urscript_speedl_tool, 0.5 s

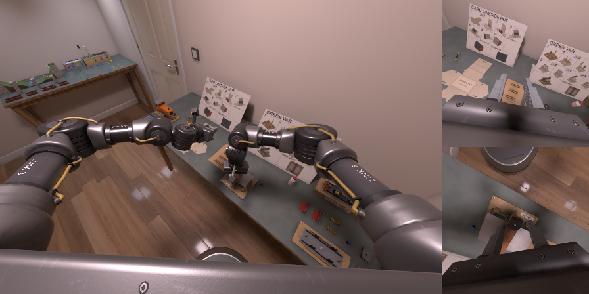R 66 680 370, 0 100 0, -100 0 2, 49. L -46 476 519, 40 50 77, 89 -1 -46, 36. Base. Camera 807, 0 76 65, 100 0 0

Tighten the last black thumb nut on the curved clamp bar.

speedl(in_tool([0.064, -0.134, -0.077, -0.06, -0.50, -0.74]), a=5) # right
rq_move(48) # right
speedl(in_tool([0.000, 0.000, 0.000, 0.00, 0.00, 0.00]), a=5) # left
rq_move(171) # left
set_base([0.000, 0.000, 0.000])
